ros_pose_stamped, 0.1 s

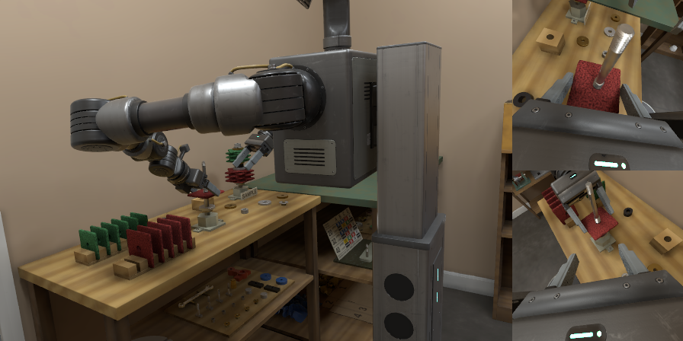R 452 -151 188, 34 69 -64, 89 -45 0, 74. L 520 -30 121, 0 -79 -62, -100 0 0, 86. Base. Camera -313 910 418, 55 -82 -19, -84 -55 -6
right_pose: {position: {x: 0.4521, y: -0.1510, z: 0.1881}, orientation: {x: -0.771, y: -0.476, z: -0.360, w: 0.224}}
right_gripper: {position: 0.0737}
left_pose: {position: {x: 0.5196, y: -0.0299, z: 0.1210}, orientation: {x: 0.637, y: -0.634, z: 0.311, w: 0.309}}
left_gripper: {position: 0.0857}
base: {forward: 0.0000, left: 0.0000, turn_left: 0.000}

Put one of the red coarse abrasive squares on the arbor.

right_pose: {position: {x: 0.4523, y: -0.1509, z: 0.1880}, orientation: {x: -0.771, y: -0.476, z: -0.360, w: 0.223}}
left_pose: {position: {x: 0.5203, y: -0.0297, z: 0.0965}, orientation: {x: 0.637, y: -0.634, z: 0.311, w: 0.309}}
left_gripper: {position: 0.0850}
